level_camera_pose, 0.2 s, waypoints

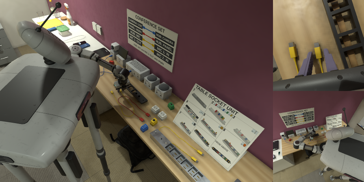R -124 989 1077, -17 94 30, 88 0 48, 28. Base. Camera 1007, 0 68 73, 100 0 0
R469747519483594530588500548028 B500500500

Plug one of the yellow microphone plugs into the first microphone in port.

R469748519483594530588500548028
